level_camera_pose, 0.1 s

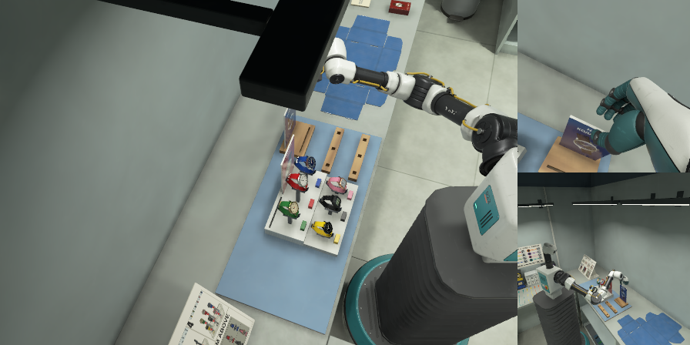R 29 1128 923, -15 97 -22, -93 -6 35, 23, tips 15 28 125, 21 65 125, 4 66 125, -13 67 122, -27 69 110. Base. Camera 1397, -6 87 49, 100 7 0
R507782481485597478407494535023t500500500i500500500m500500500r500500500l500500500 B500500500

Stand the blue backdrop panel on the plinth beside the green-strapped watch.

R507784483484596478407493536023
